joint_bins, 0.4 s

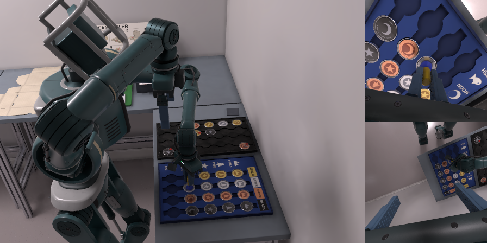R joints 157 36 -112 101 -36 102 -120, 318 -152 518, 0 0 -100, 0 100 0, 110. L joints 73 24 -102 111 -112 78 -49, 348 44 51, 2 -1 -100, -65 76 -2, 15. Torso joints 457. Base. Camera 437 -905 1059, -9 79 -61, 100 8 -4

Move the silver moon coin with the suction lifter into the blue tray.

128 128 128 128 128 128 128 255 119 161 133 148 115 91 116 0 128 128 128 128
